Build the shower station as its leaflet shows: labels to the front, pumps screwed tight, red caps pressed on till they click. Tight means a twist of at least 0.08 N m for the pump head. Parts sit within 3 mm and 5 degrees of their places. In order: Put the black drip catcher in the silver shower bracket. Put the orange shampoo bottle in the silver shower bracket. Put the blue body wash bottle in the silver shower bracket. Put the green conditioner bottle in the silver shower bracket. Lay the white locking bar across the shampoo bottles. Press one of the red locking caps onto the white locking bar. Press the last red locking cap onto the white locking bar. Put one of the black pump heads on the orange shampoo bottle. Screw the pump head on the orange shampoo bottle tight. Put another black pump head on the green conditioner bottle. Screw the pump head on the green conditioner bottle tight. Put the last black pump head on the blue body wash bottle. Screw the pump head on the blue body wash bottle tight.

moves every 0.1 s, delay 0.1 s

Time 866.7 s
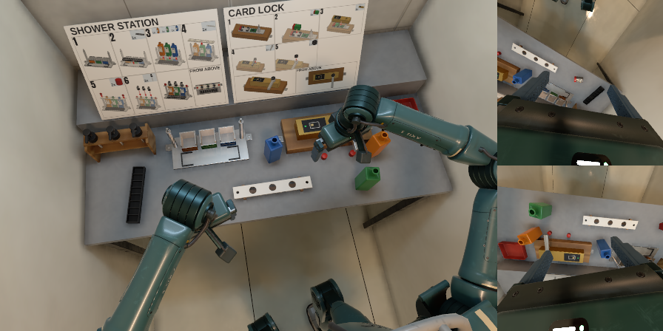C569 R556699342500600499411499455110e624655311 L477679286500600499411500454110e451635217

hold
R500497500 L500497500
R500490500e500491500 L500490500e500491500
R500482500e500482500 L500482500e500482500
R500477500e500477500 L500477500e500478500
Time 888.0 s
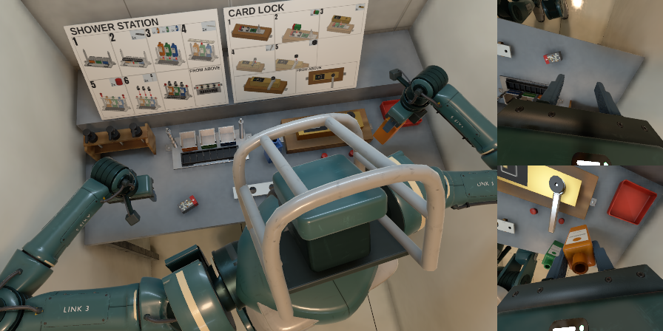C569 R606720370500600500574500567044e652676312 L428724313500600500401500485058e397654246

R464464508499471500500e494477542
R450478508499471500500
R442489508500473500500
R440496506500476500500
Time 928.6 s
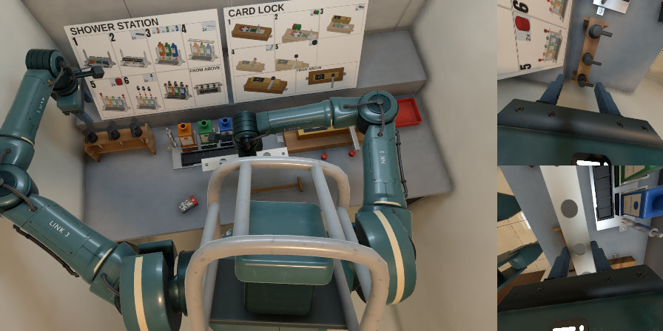C569 R497735350500600500485500599039e571669350 L387711374500600500515500401058e389650299

R456486524
R455492525
R456497525
R461500521
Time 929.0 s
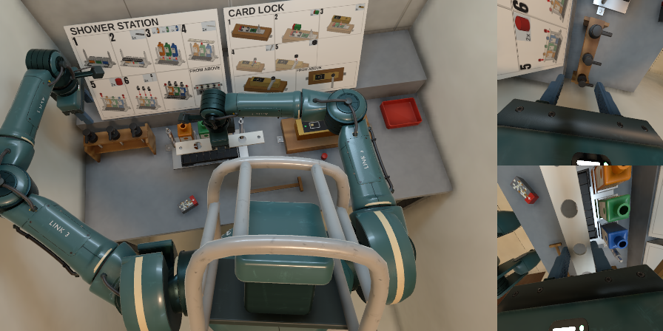C569 R478728360500600499485501599039e551667349 L387711374500600500515500401058e389650299

R467501518
R476501514501501500500
R485500509
R493500505
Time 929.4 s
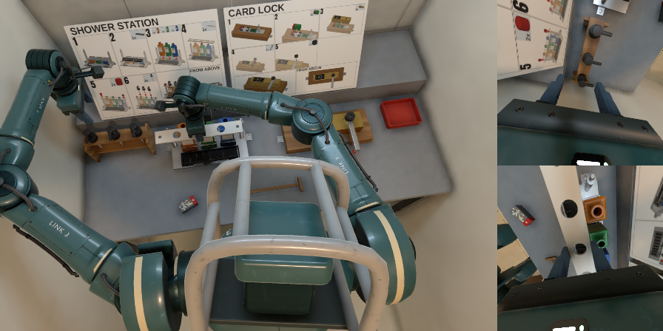C569 R464728368500600499486501599039e534668343 L387711374500600500515500401058e389650299

hold
hold
hold
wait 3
R504504507
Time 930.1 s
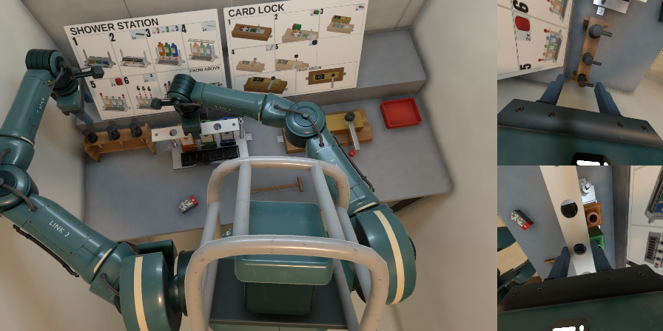C569 R462728370500600500486500599039e531668342 L387711374500600500515500401058e389650299

R509507515
R511509518
R510508517500499501500
R507506514
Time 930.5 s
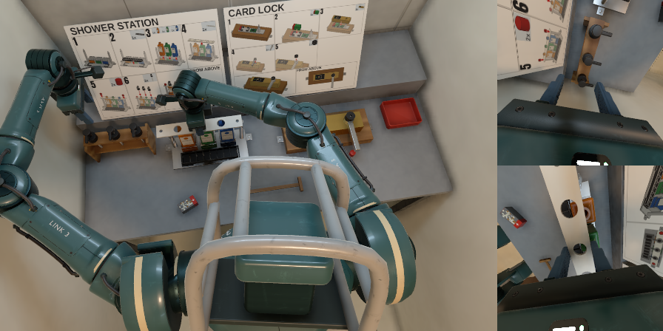C569 R465731375500600500486500599039e532670343 L387711374500600500515500401058e389650299

R505504510500500500500
R502502504
hold
hold
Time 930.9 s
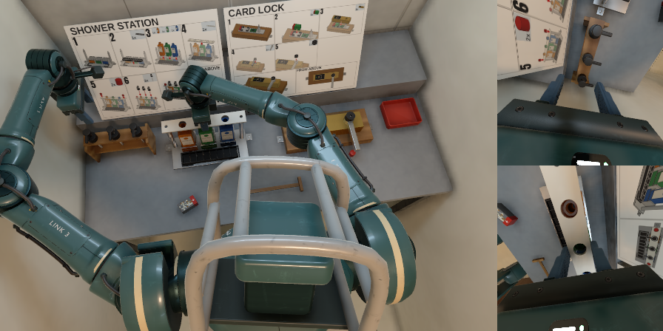C569 R467733379500600500485500599039e533671343 L387711374500600500515500401058e389650299

hold
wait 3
R500501500506500500500
R500502499513500501500
R500503498515500502500
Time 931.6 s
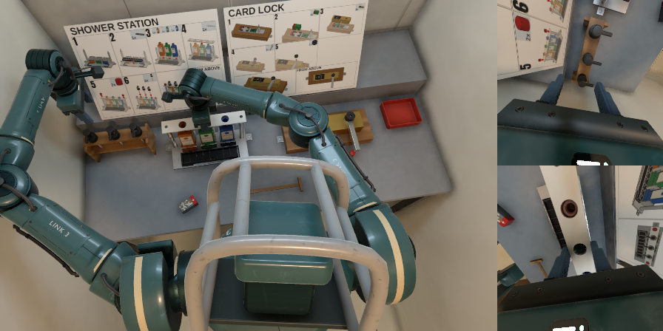C569 R467734379500600506485494599039e534671343 L387711374500600500515500401058e389650299

R500503498513500503500
R500503499507500502500
R500503500
R500502502
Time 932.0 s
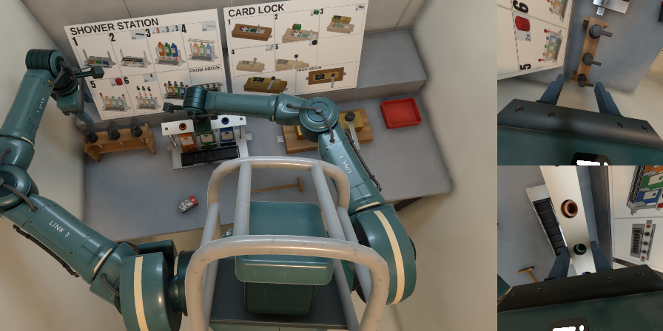C569 R467735378497598521486478597039e540669346 L387711374500600500515500401058e389650299

R500501502
R500500503
R499500503498500499500
R499501501492500498500
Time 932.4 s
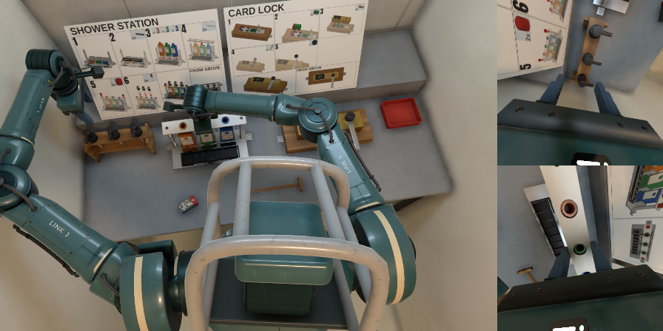C569 R467735379497598521486479597039e539669346 L387711374500600500515500401058e389650299

R500501499487500498500
R501501498486500498500
R501501499488500498500
R500504499
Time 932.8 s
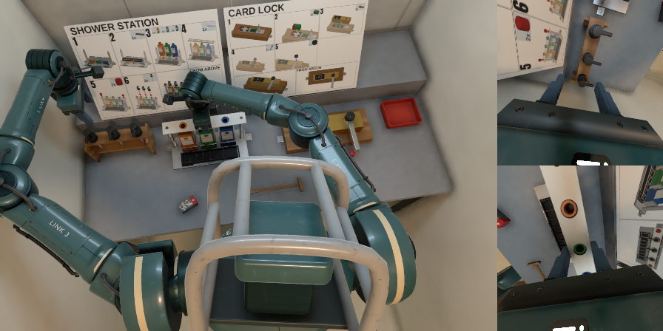C569 R467736379500600503485497599039e534672343 L387711374500600500515500401058e389650299

R500505499
R500503500
R500501500500500500500
R500500500
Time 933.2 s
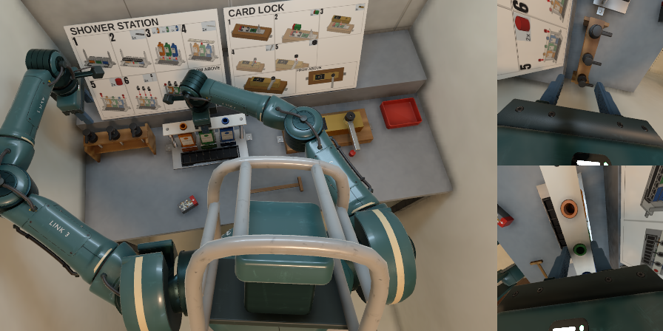C569 R467737379500600500485500599039e532673342 L387711374500600500515500401058e389650299

hold
hold
R500503500
R500506500
R500508499
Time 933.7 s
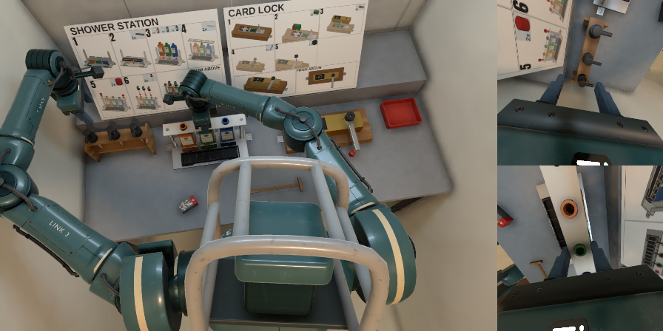C569 R467738379500600500486500599039e531674342 L387711374500600500515500401058e389650299

R500507499
R500504500
hold
hold
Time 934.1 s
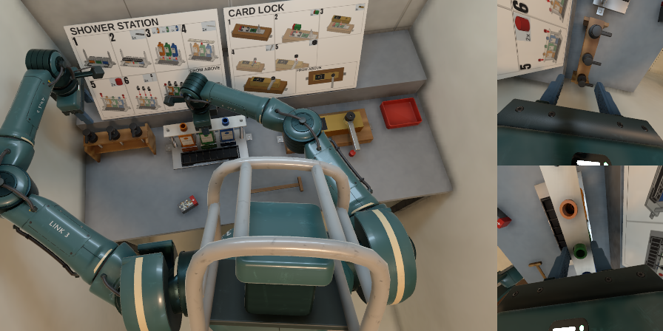C569 R467740379500600500486500599039e531675342 L388711373500600500515500401058e389650299

R500504500499500500513
hold
hold
R501504501
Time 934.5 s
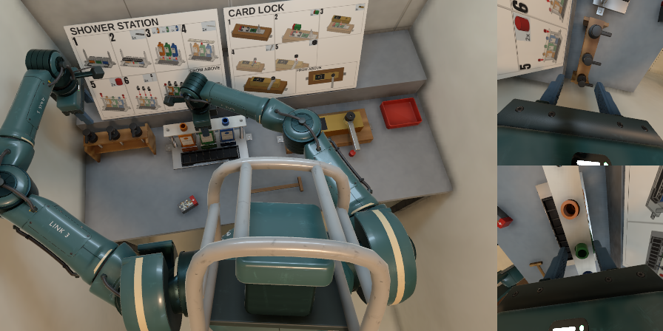C569 R467740378500600499485501599052e531675342 L388711373500600500515500401058e389650299

hold
hold
R501489502
R500476504500500500486
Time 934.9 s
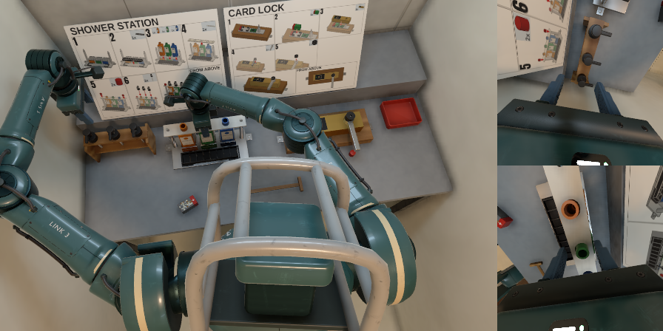C569 R467740378500600499485501599052e531675342 L387711373500600500515500401058e389650299

R498475511
R496483519
R496488522500501501500
R505492513
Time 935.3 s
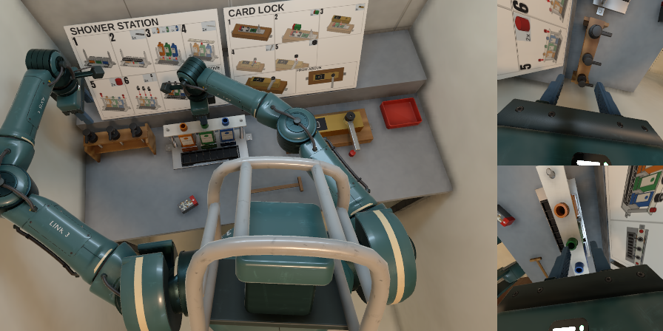C569 R466730385500600499486501599038e527671340 L387711374500600500515500401058e389650299

R517495503501502502500
R523497499502502502500
R523498497501502503500
R525498495501502503500
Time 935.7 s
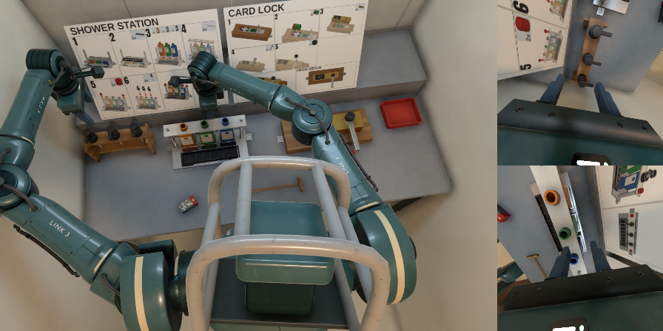C569 R473728386497600501488498599038e535669344 L388711374500600500514500401058e389650299

R537496494501504504500
R548494493501505505500
R553494492501505505500
R552496491501504505500
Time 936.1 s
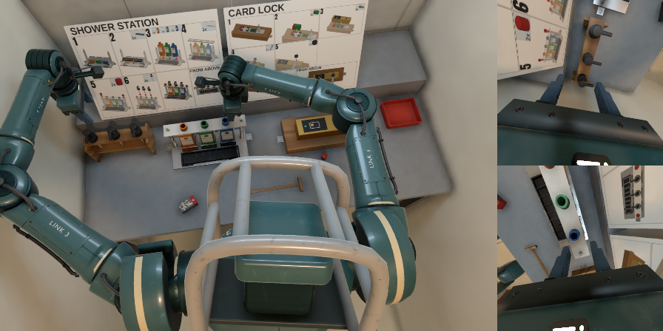C569 R490727383491599504494496600038e559667350 L388711374500600500515500401058e389650299

R552497491501504505500
R553498492501505505500
R553499492500505505500
R553500491500505505500
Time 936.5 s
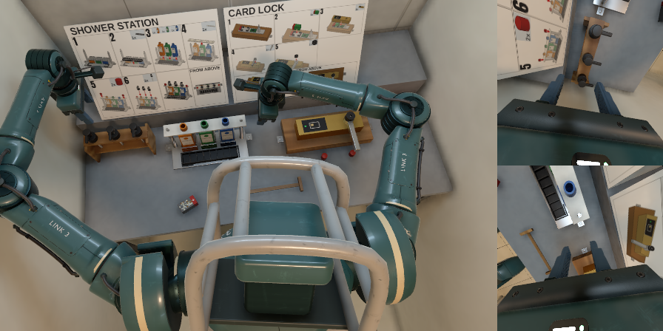C569 R513725379483598507502493600038e588667347 L387711374500600500515500401058e389650299

R553500491501504505500
R553500492501504505500e552498468
R552500492500505505500e548500464
R552499492500505505500e544501461
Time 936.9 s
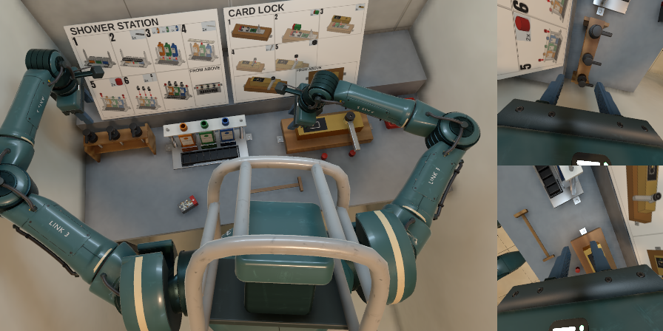C569 R536725375476596510509492599038e612667335 L387711374500600500515500401058e389650299

R553500491500504505500
R553500491500504505500
R552500491500504505500
R552500491500504505500
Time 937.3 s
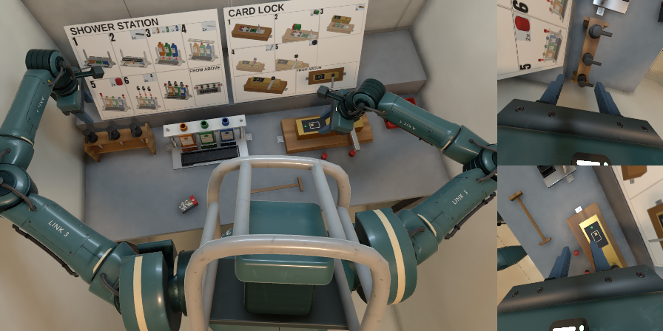C569 R559725371469594512517493598038e630668317 L387711374500600500515500401058e389649299

R552500491500504506500
R552502492500505506500
R549510492500505506500
R543521493500505507500
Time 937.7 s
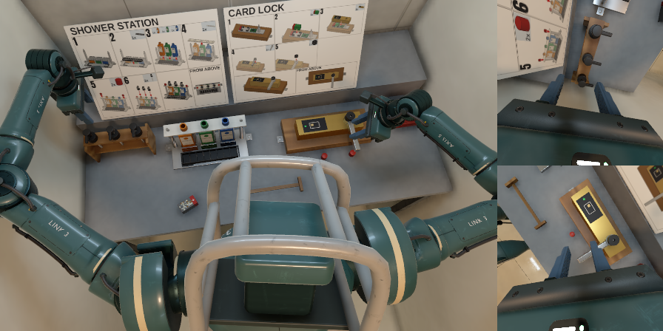C569 R581725367461591516524494597038e640667296 L387711374500600500515500401058e389649299

R531535495500505507500
R519545497499505507500
R508551499499504507500
R501551500500504506500
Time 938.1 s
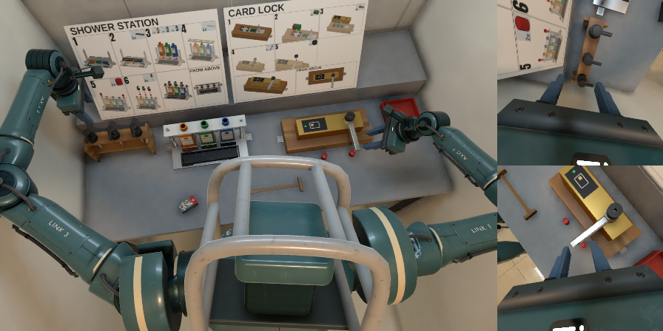C569 R593742365453586518532497595038e642668288 L387711374500600500515500401058e389649299

R499545500500504505500
R499538501500503504500
R499527501500502503500
R499515500
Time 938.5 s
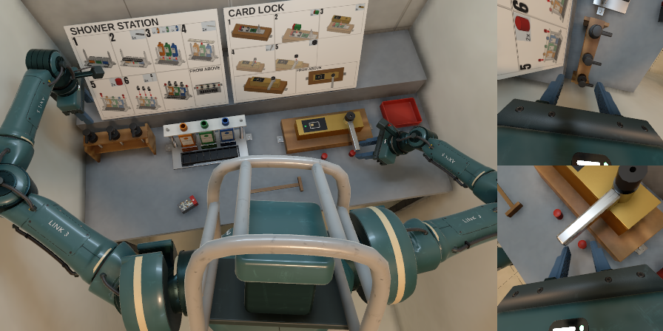C569 R593760365447582520536500593038e640672294 L387711374500600500515500401058e389649299

R499506499
R500502500
hold
hold
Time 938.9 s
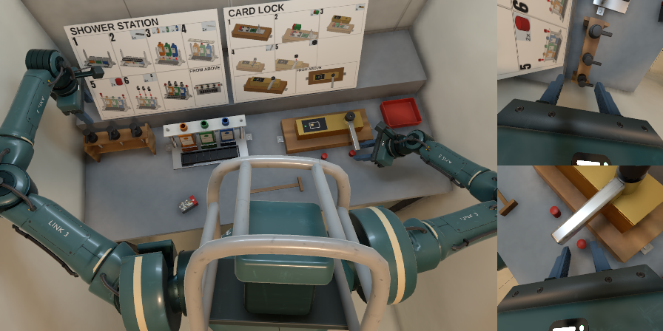C569 R593763365447582521537500593038e639673296 L387711374500600500515500401058e389649299

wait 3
R498508502500501501500
R496515504
R494516503e495505514
R494512502
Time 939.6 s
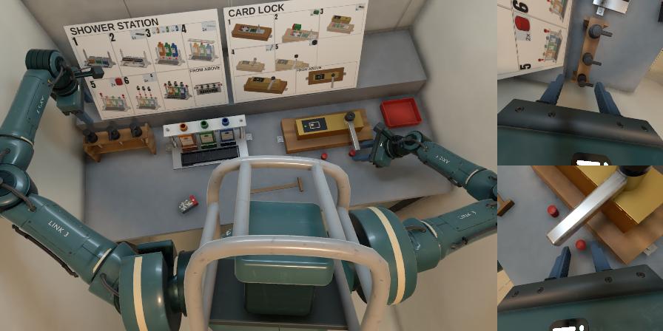C569 R592766366447582522538500593038e639675298 L387711374500600500515500401058e389649299

R496505502
R499502500
hold
R500500500500500500471
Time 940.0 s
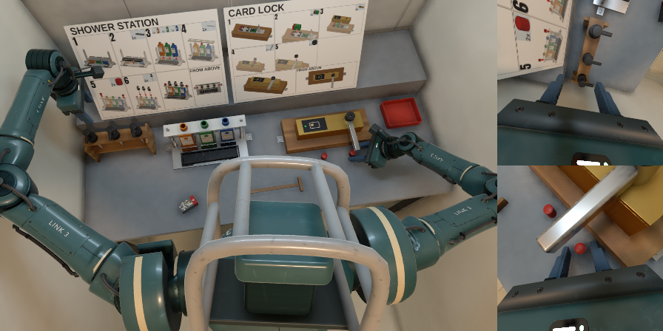C569 R590769366447582522538500593038e638675300 L387711374500600500515500401058e389650299

R500500500
hold
hold
hold
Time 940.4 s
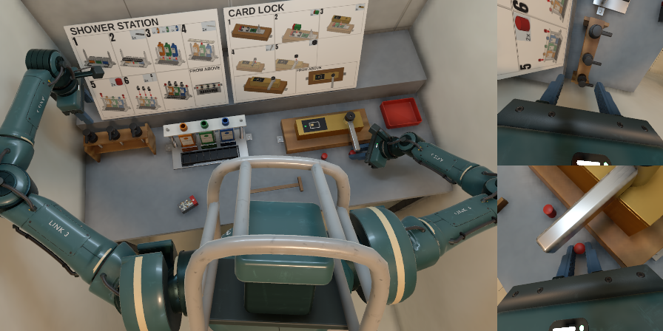C569 R590769366447582522538500593020e637675300 L387711374500600500515500401058e389650299

hold
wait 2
R507487497
R514473495499501500500
R514459496499504499500
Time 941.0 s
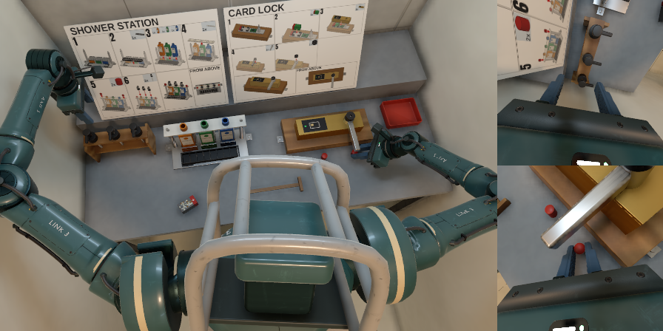C569 R593765366447582522538500593019e638674299 L387711374500600500515500401058e389650299

R510450498498508498500
R505445500498511497500
R499446501498512497500
R486451504498514498500
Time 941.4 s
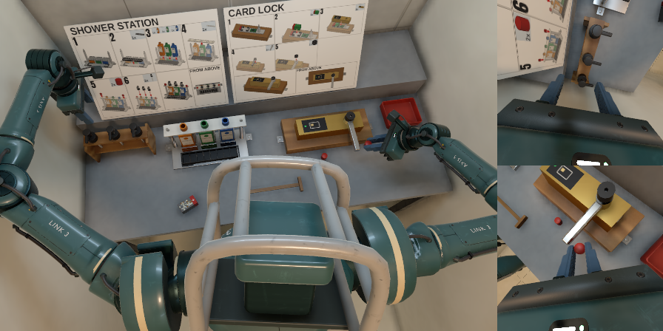C569 R596743365453584526550501587019e642668286 L387711374500600500515500401058e389650299

R473459506498516498500
R460473508499516498500
R451486510500515499500
R447495510500514500500
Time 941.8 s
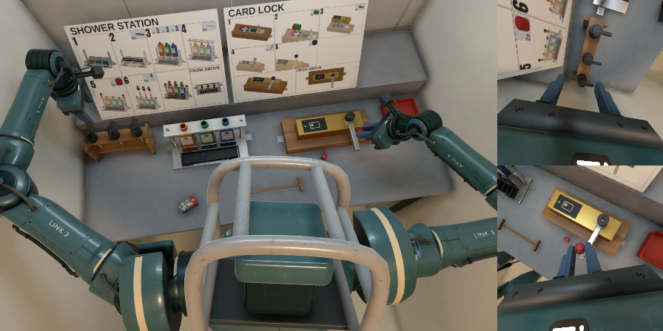C569 R582728368462586534567500574019e642667285 L387711374500600500515500401058e389650299

R446499510500513500500
R445500510500513500500
R446500509500513500500e476507552
R446500509501513501500e469505553
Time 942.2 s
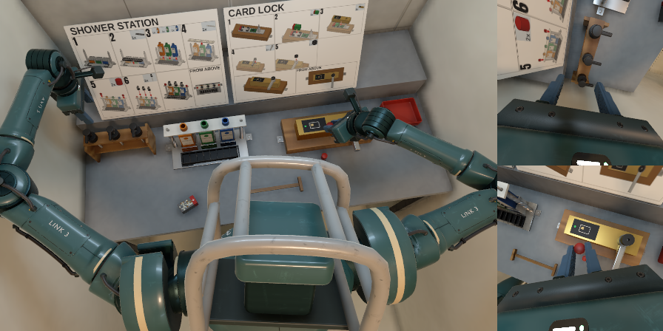C569 R559728372470587540580500560019e637670304 L387711374500600500515500401058e389650299

R446499510501513501500
R446499509501513501500
R446500509502513501500
R446500509502512501500
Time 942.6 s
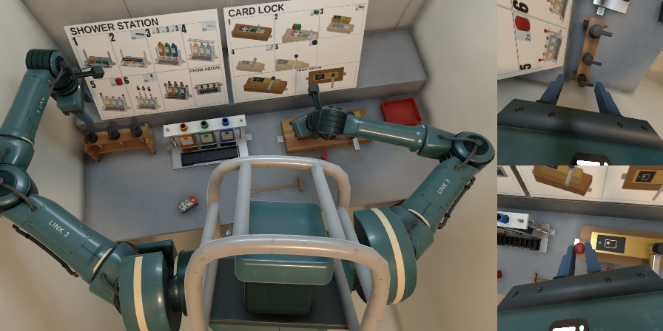C569 R536728376478586547590499544019e621674326 L387711374500600500515500401058e389650299

R446499509502512501500e445506537
R447499508502512501500e443505531
R448499508502512501500e441505525
R453500507502511502500e445504518
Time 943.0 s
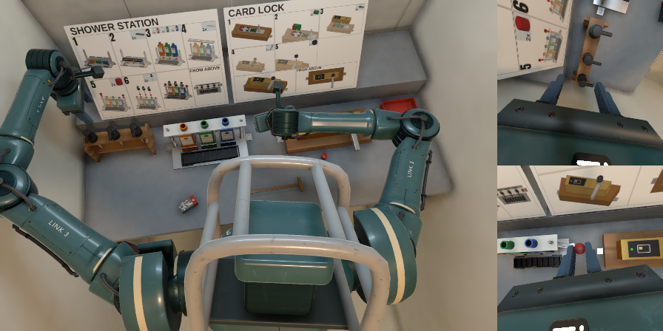C569 R512728380487584552596499526019e597677343 L387711374500600500515500401058e389649299

R461500506503508502500e455504511
R472500504502506501500
R482499503501504501500
R491499502
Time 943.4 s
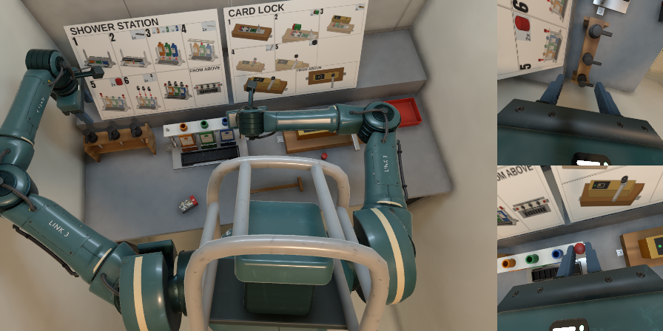C569 R497728383492582556599500514019e577679348 L387711374500600500515500401058e389650299

hold
hold
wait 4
R500505499
R500509499
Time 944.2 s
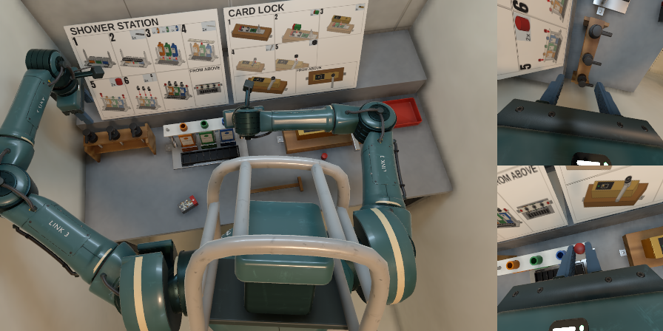C569 R496727383492582556599500514019e575679349 L387711374500600500515500401058e389650299

R499510499
R499508500
R500507500
R500507500
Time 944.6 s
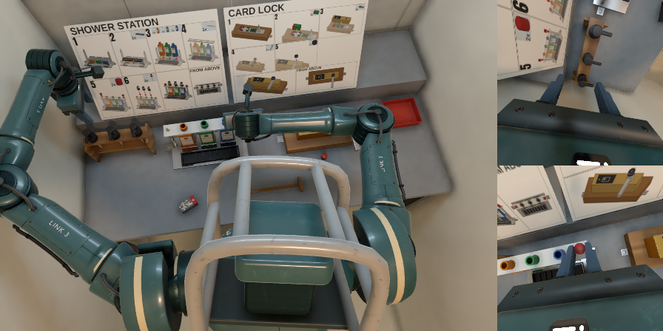C569 R496731383492582556599500514019e575681348 L387711374500600500515500401058e389650299

R500507500
R500506500
R500506500
R500506500
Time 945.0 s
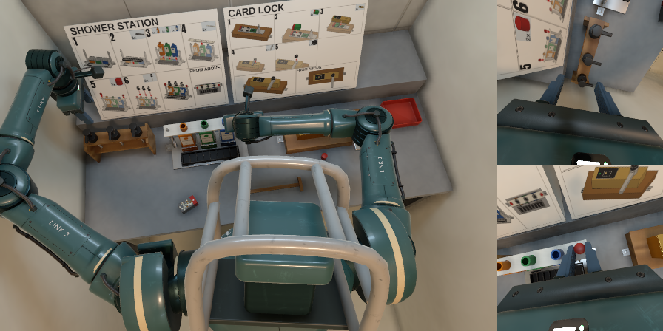C569 R496734383492582556599500514019e575683348 L387711374500600500515500401058e389650299

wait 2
R500500500
hold
R500501500
R500504500
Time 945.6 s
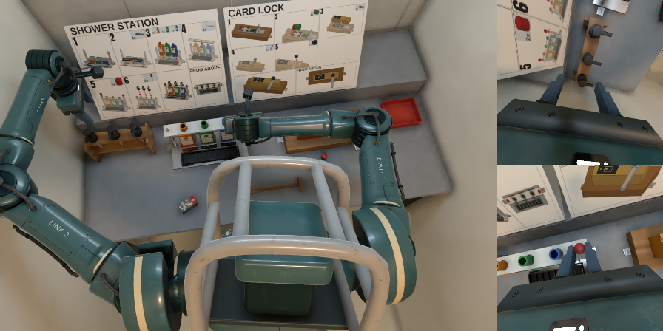C569 R496736383492582556599500514019e574683348 L387711374500600500515500401058e389650299

R500507500
R500508500
R501509500
R501509500500500499500
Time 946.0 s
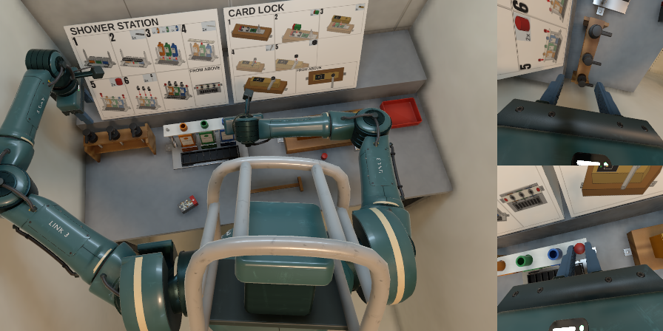C569 R496737383492582557599500514019e574684348 L387711373500600500515500401058e389650299

hold
R501505500
R501502500498500500500
R501499500
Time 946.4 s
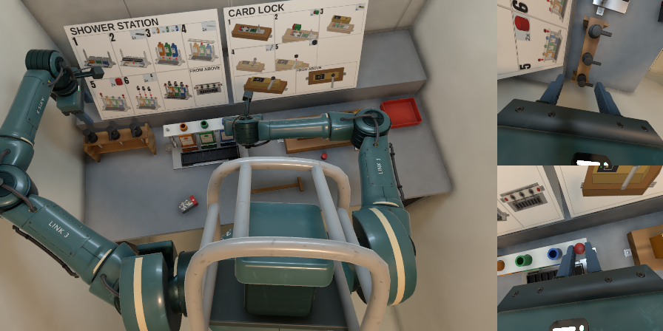C569 R496737383492581558599500514019e574685348 L387711373500600500515500401058e389650299

R501496500
hold
hold
R500498500500500500515
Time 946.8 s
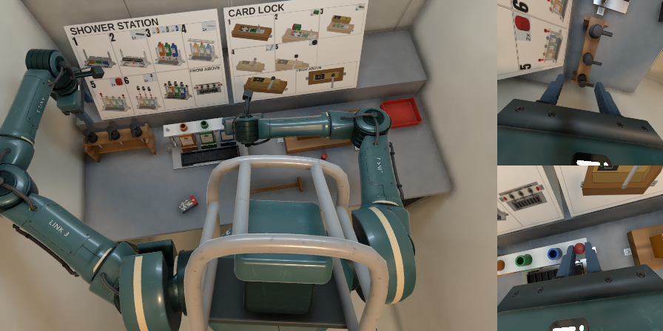C569 R496737383492582557599500514019e574684348 L387711374500600500515500401058e389650299

R500500500
hold
hold
hold
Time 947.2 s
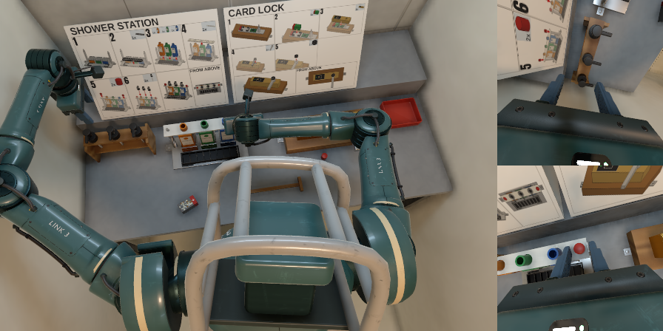C569 R496737383492582557599500514034e574684348 L388711374500600500515500401058e389650299

hold
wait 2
R503489493 L519503500500493500480
R509479488499500500500 L538507500500485500500
R525480495496500499500 L548508500500481500500
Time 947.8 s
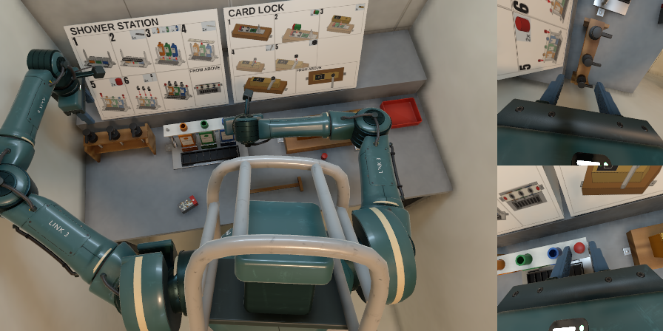C569 R496735382492582557599500514034e575684348 L390712374500600500519500402055e389650299

R540488506492500498500e534485496 L550508499499480500500
R547493514490500498500 L552509500499480500500
R548497518490500499500 L551509499500480500500e512493513
R548499519490500499500 L551509499500480499500e514493515
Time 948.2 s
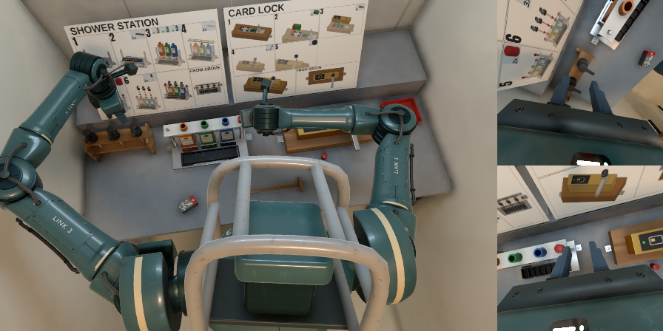C569 R511729383494587548599499514034e588678346 L412715374499600500546500411038e392648303

R548499519490500498500 L551508500500479499500
R549499519490500498500 L551510499500479499500
R549499518490500498500 L551510499500480499500
R548498518490500498500 L551509500500480500500
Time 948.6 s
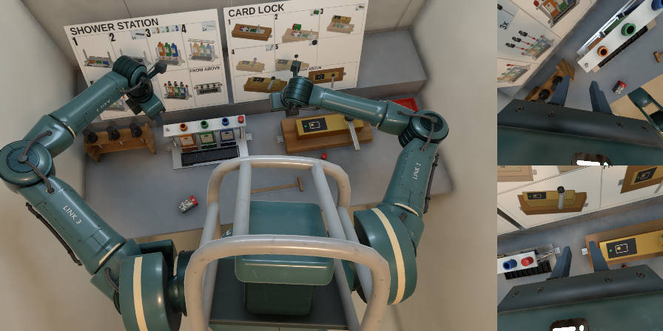C569 R532728391495594534599500515034e602675340 L434719373500600500571500429038e399646310

R548498518490501498500 L551508499499480500500e528495521
R548499518490501498500 L550509499500480499500
R548498518490500498500 L548508500500480500500
R547497518490500498500 L542508500500483500500
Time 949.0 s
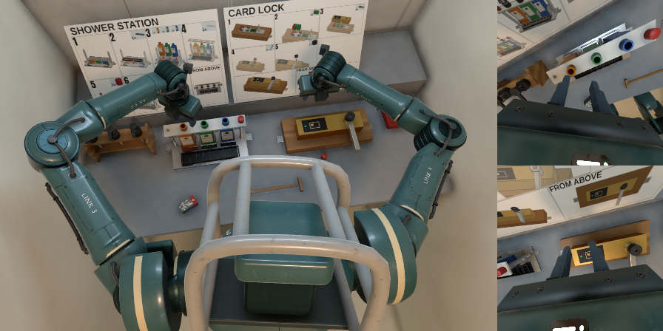C569 R553728398497598520599500514034e609673337 L456723373500600500588500453038e411644319

R547498518490500498500 L534506500500486499500
R540499515492500498500 L524504499500490499500
R532499512493500499500 L516503500500494500500
R523499509495500499500 L509502500500497500500
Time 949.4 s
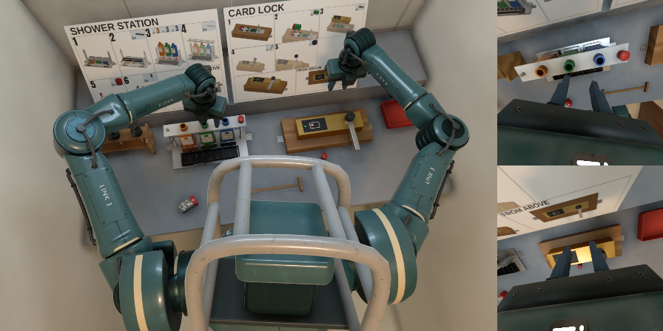C569 R572727406499600506599500514034e609672337 L471726373500600500596500473038e421645324

R515499506497500499500
R508499503
hold
hold
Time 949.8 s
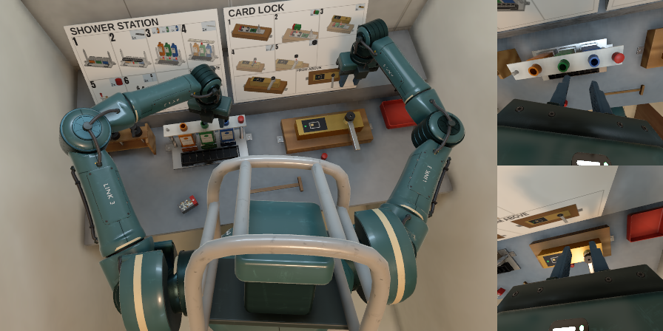C569 R580726408499600500599501514034e607671338 L474726373500600500597500476038e423645325

hold
B500497497
B500491489
B500483477
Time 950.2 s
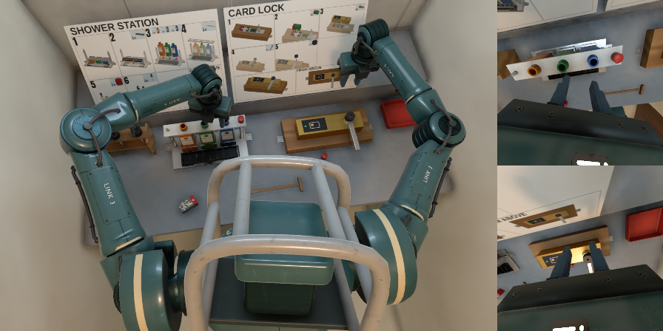C569 R581726408500600500599500513034e607671338 L475727374500600500597500475038e423645325

B500476468
B500473465
B500475467
B500481474
